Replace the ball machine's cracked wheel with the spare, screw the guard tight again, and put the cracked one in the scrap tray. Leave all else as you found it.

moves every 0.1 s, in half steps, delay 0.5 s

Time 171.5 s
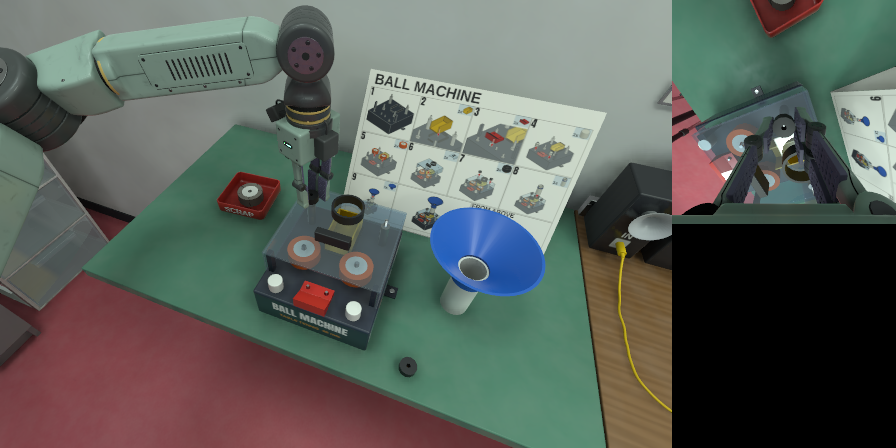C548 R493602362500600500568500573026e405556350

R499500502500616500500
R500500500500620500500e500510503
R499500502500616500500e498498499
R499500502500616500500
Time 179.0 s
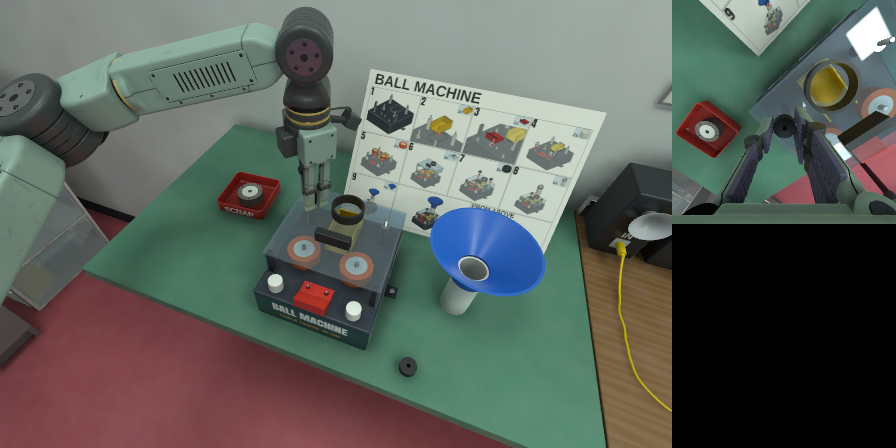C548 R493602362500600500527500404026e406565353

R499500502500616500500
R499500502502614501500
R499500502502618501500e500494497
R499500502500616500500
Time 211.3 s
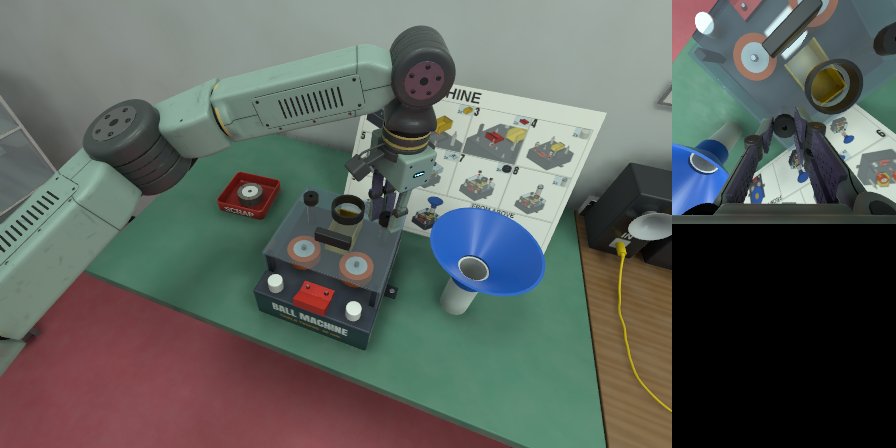C548 R526602350500600500461500592026e440568344

R500500500500500500500
hold
hold
hold
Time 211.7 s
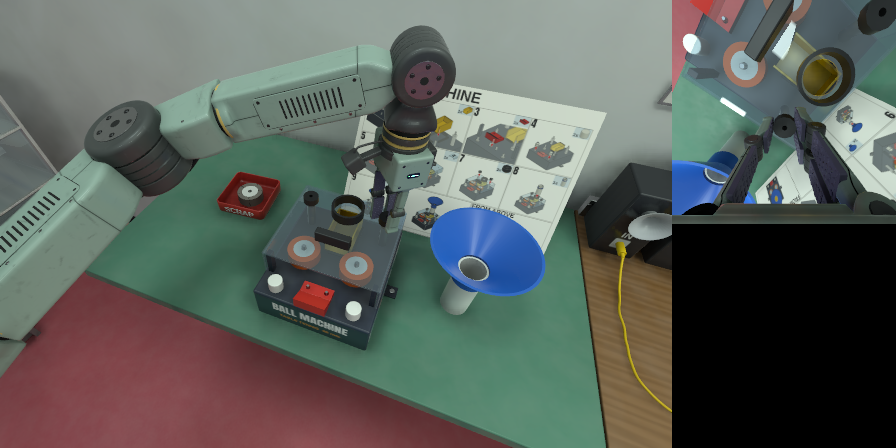C548 R526602350500600500471500596026e440568344

R500500500500500500510
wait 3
R500500500500496500500
R500500500500458500500
R500498503500414500500
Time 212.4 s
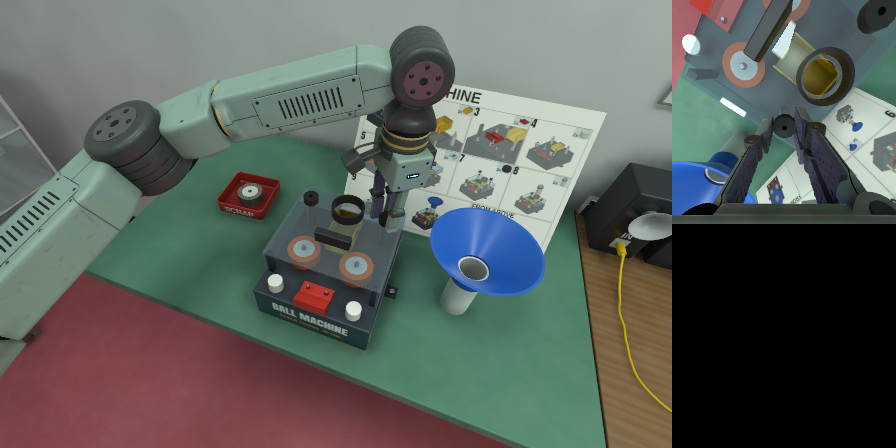C548 R526602350500600500472500596027e440568344

R500498503500390500500
R500500500500384500500
R500500500500384500500
R500500500500384500500
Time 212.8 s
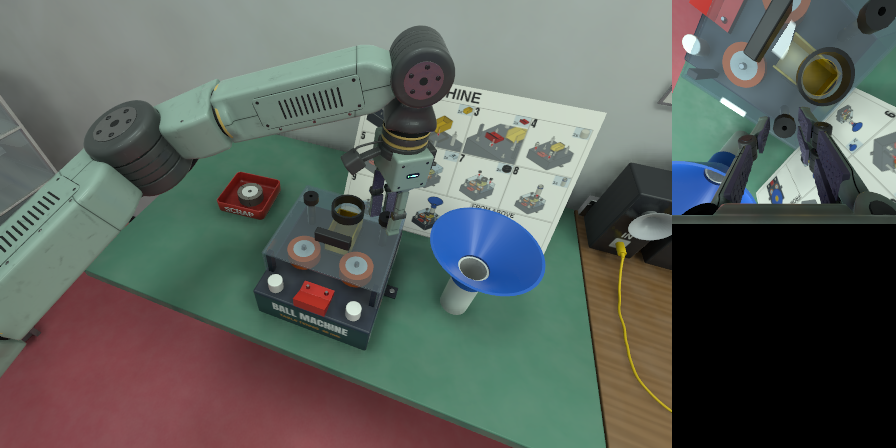C548 R526602350500600500471500596036e440568344

R500500500500382500500
R500500500500384500500
R500498500500384500500
R499500502500382500500
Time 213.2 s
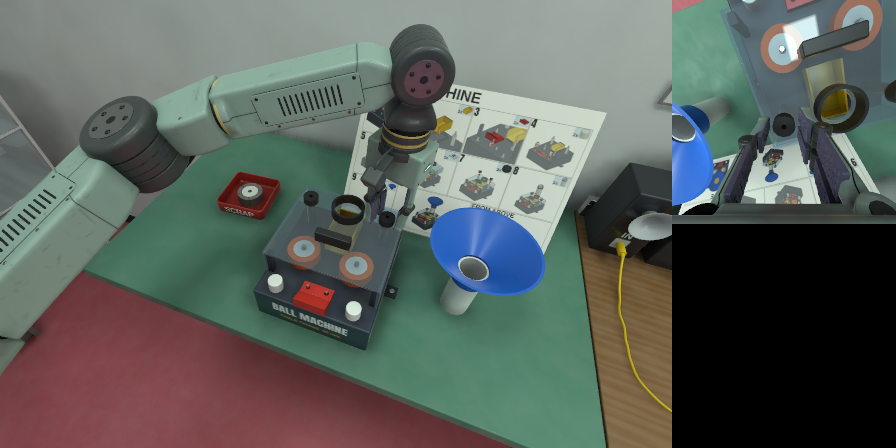C548 R526602350500600500414500551036e439566343

R500500500500382500500
R500500500500386500500
R500500500500384500500
R500500500500380500500
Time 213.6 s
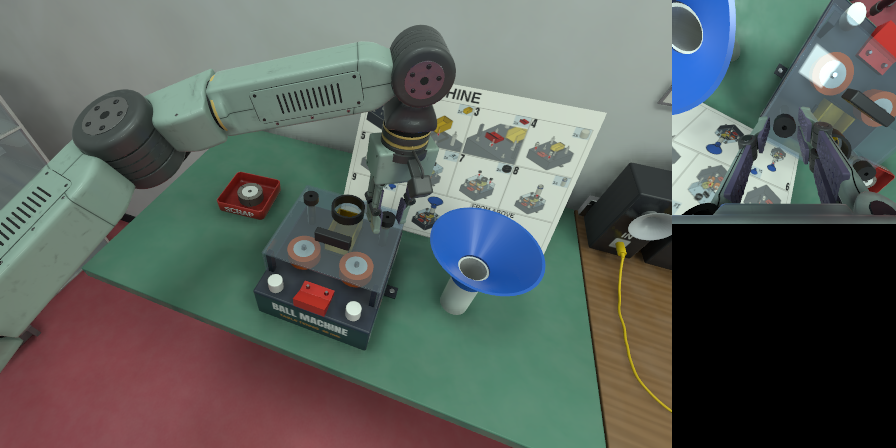C548 R526602350500600500405500468036e439564343

R500500500500382500500
R500500500500384500500
R500498500500384500500
R500498500500382500500
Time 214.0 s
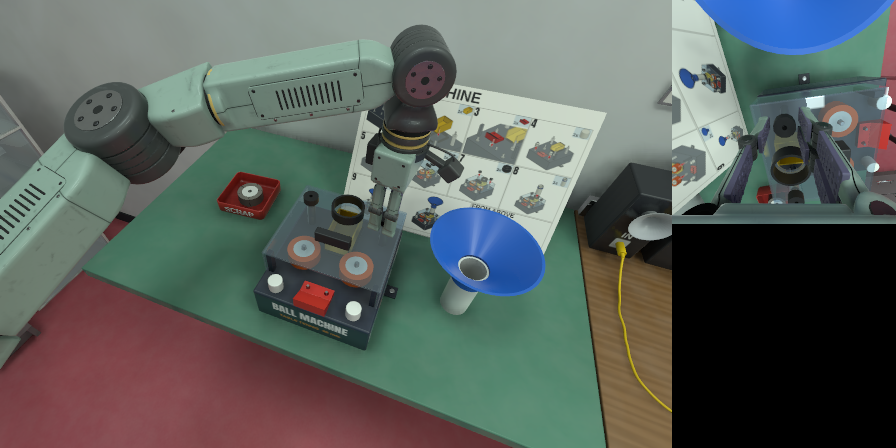C548 R526602350500600500462500407036e438561342

R500500500500384500500
R500500500500384500500
R500500500500382500500e500500500
R500500500500384500500
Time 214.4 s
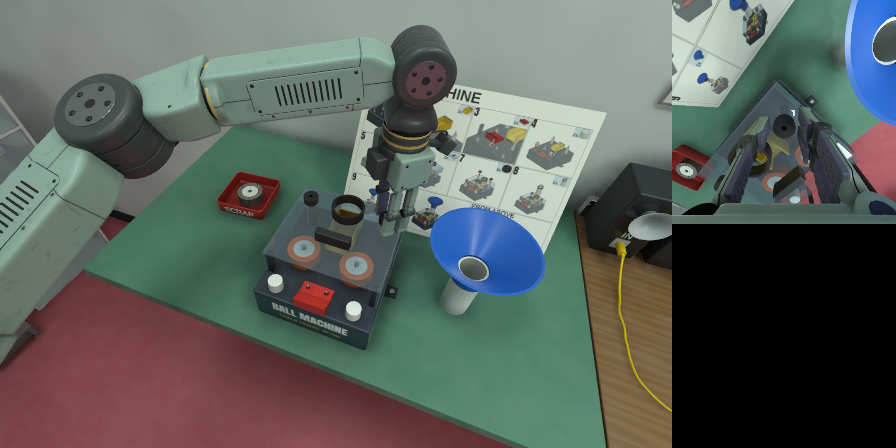C548 R526602350500600500547500412036e438558341

R500500500500382500500e498498499
R498500499500388500487e499506504
R500500500500424500500
R499502502500468500500
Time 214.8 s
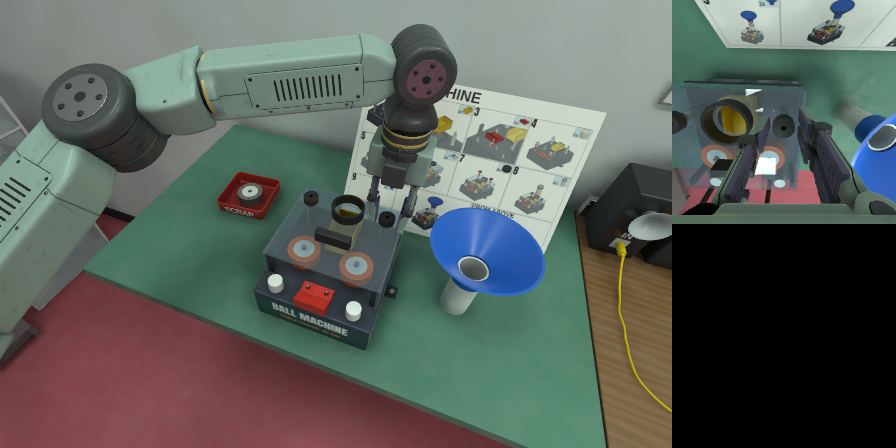C548 R526602350500600500598500479036e438555339

R500502500
R502502501500502500500
R502502501500540500500
R500502500500586500500
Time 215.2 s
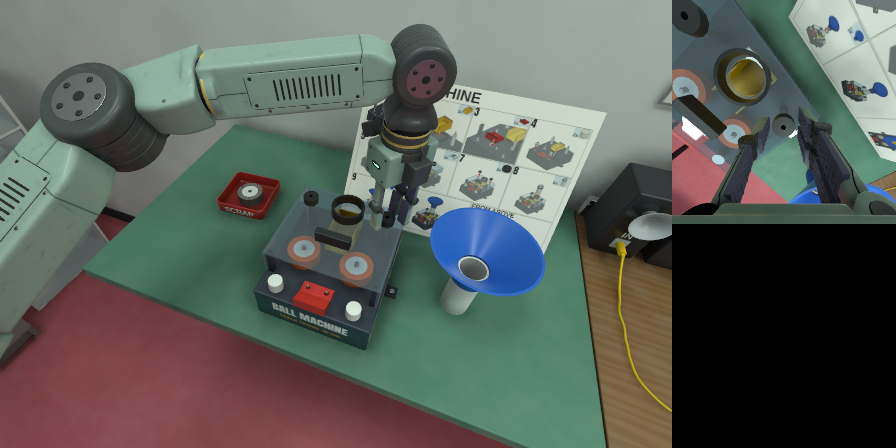C548 R526602350500600500580500560035e437555340

R500502500500612500500
R500500500500618500500
R502500501500618500500
R500500500500618500500
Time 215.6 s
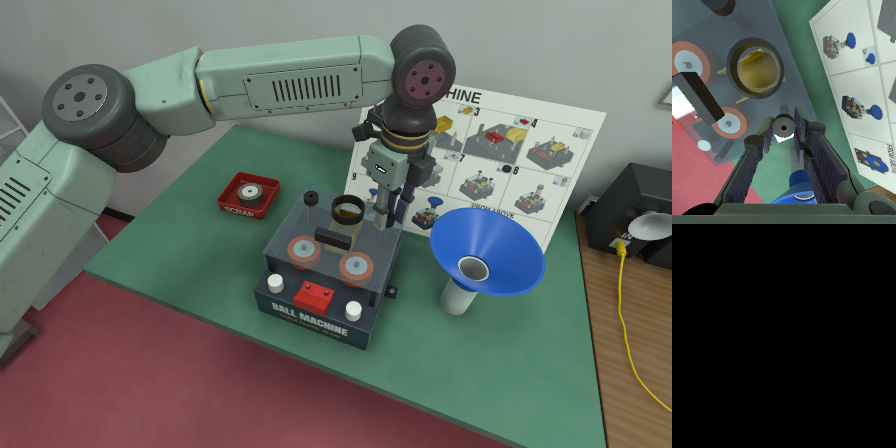C548 R526602350500600500571500570026e437555340

R500500500500616500500
R500500500500616500500
R500500500500618500500
R500500500500616500500
